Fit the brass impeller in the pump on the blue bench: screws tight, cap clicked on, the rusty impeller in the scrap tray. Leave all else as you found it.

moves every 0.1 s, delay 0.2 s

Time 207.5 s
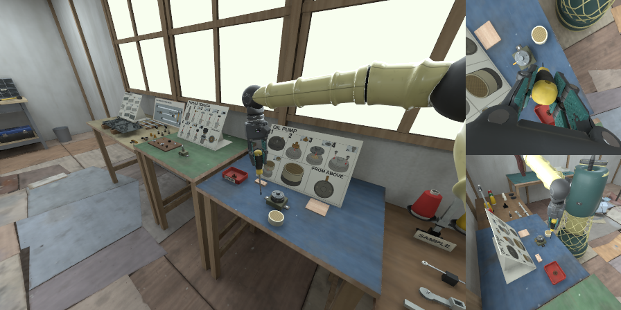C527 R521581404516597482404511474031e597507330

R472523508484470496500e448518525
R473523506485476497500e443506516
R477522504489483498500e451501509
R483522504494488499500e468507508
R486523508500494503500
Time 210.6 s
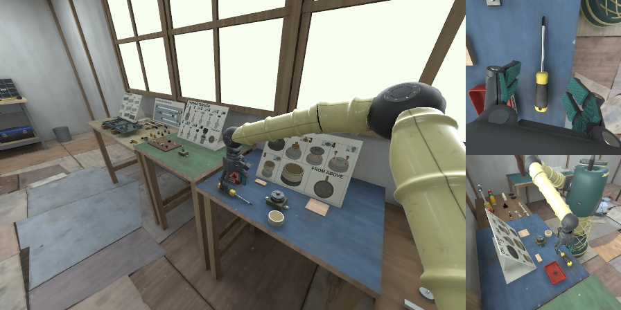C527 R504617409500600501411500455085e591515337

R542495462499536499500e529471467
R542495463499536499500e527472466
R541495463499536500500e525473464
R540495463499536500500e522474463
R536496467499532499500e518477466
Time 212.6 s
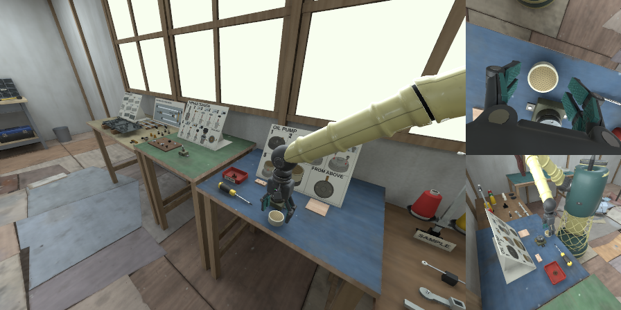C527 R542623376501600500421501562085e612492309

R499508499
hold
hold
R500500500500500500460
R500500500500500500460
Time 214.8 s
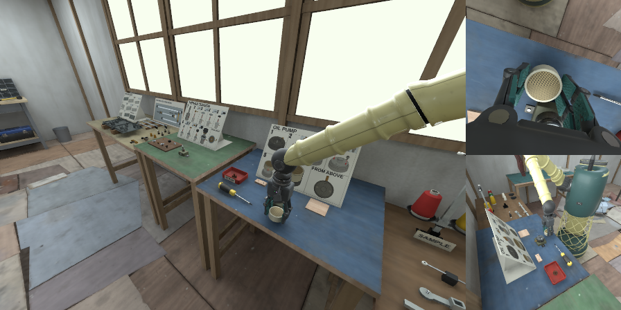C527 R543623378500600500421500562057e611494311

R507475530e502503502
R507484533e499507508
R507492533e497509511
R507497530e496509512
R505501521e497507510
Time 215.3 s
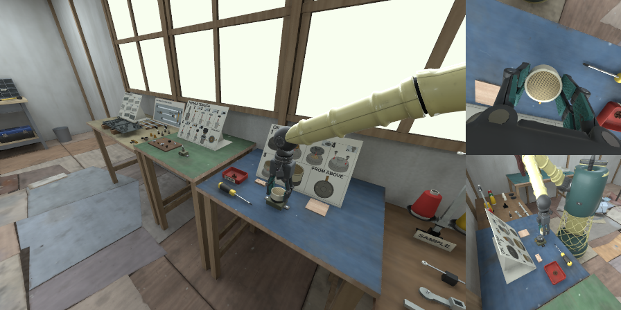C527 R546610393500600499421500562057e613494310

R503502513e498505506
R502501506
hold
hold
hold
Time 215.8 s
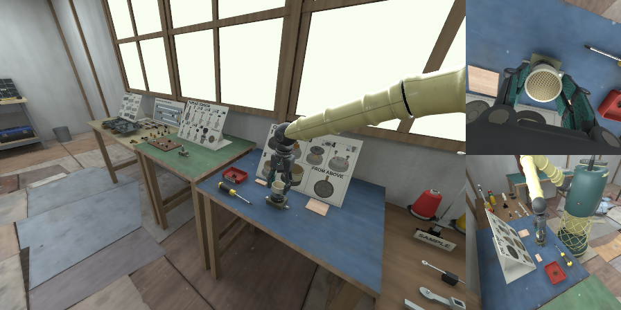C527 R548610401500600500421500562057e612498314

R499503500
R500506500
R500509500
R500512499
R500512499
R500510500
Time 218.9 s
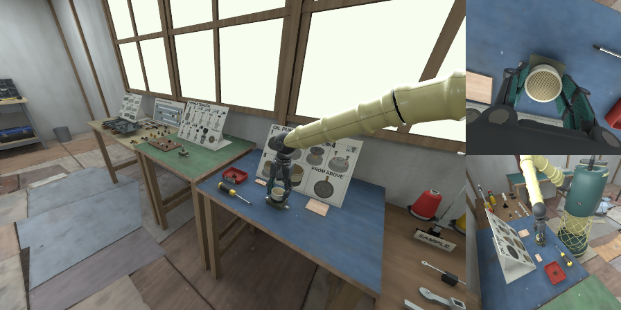C527 R549619401500600500421500562057e611501317

hold
hold
R499499499
R499495499
R499491500
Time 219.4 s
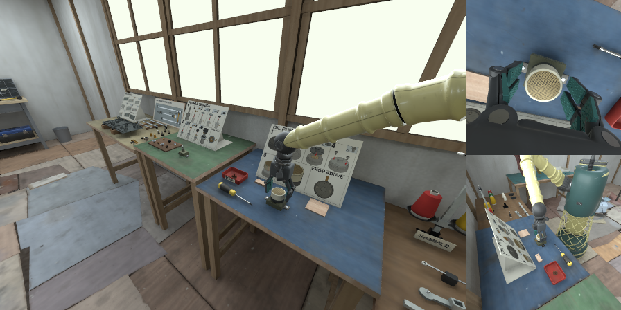C527 R549619401500600500421500562081e611501318

R499486500
R498481499500500500505
R497474497e502491490
R496468494e503489487
R494467492e501487486
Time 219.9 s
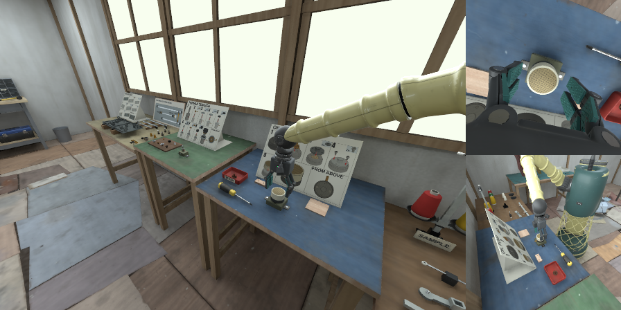C527 R548610400500600500421500562086e612497314

R492467491e500486486
R492471491e499488488
R494477493e499490489
R496484495e499494493
R497490497
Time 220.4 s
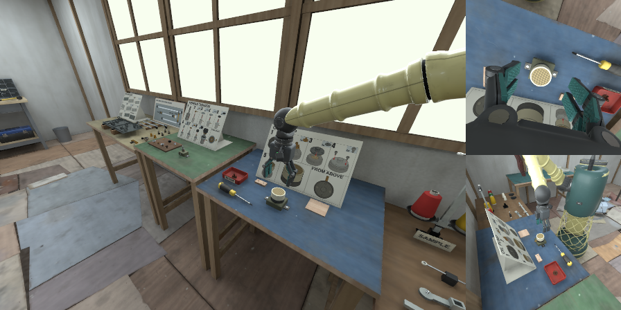C527 R545595396500600500421500562086e612491308

R498496499
R499499500
hold
hold
hold
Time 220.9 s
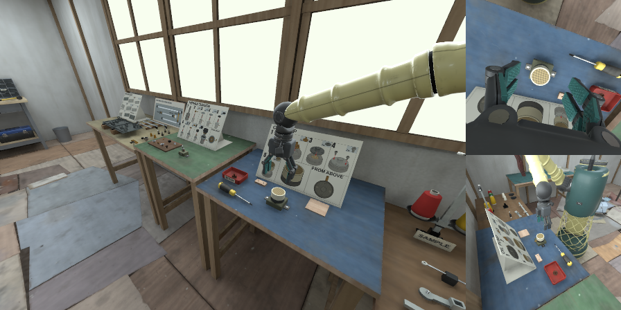C527 R544591395500600500421500562086e611489305

hold
hold
hold
hold
hold
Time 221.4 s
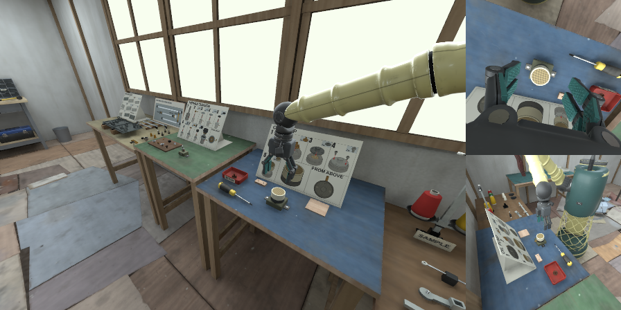C527 R544591395500600500421500562086e611489306

done
